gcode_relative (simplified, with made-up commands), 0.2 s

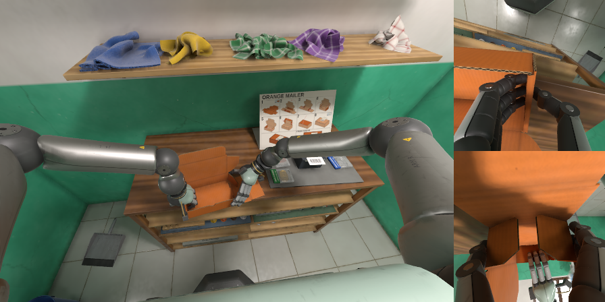R 502 -73 836, -13 69 -71, -98 -17 1, 126, tips 0 -75 143, 23 73 146, 0 73 145, -23 79 143. L 454 127 845, 17 2 -98, -17 98 -1, 4, tips 0 10 142, 23 -11 145, 0 -11 145, -23 -11 145. Base. Head -7 48. Camera 134 -10 1506, 66 -8 -74, -12 -99 0

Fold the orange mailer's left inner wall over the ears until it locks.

T1 G91 G1 X-0.2 Y0.3 Z1.0 A0.1 B0.2 C0.1 S115.3
T1 M100 (middle) 0.0 1.1 0.0
T1 M100 (ring) 0.0 1.6 0.0
T2 G91 G1 X-0.1 Y-0.4 Z0.0 A0.0 B0.0 C0.2 S0.2
T2 M100 (thumb) 0.0 -2.4 -1.3
T2 M100 (index) 0.0 1.5 -0.4
T2 M100 (middle) 0.0 1.5 -0.8
T2 M100 (ring) 0.0 1.4 -0.8
